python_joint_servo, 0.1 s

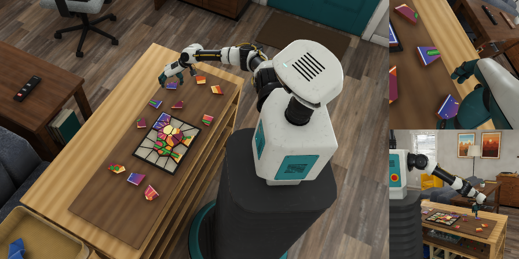R joints -8 59 66 93 -38 -47, 349 -619 73, 5 0 -100, 99 12 4, 75, tips 15 2 124, 24 92 126, 7 92 125, -10 40 66, -21 39 59. Torso joints 449. Base. Camera 299 522 1428, -3 -54 -84, -100 4 2
arm.servo_j([-0.132, 1.025, 1.144, 1.620, -0.665, -0.817])
arm.gripper.move(0.075)
arm.move_thumb(0.015, 0.002, 0.124)
arm.move_index(0.024, 0.092, 0.126)
arm.move_middle(0.007, 0.092, 0.125)
arm.move_ring(-0.010, 0.040, 0.066)
arm.move_little(-0.021, 0.039, 0.059)
torso.move(0.449)
base.move(0.000, 0.000, 0.000)

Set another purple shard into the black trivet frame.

arm.servo_j([0.005, 0.962, 0.979, 1.517, -0.692, -0.774])
arm.move_thumb(0.015, 0.001, 0.124)
arm.move_ring(-0.010, 0.040, 0.065)
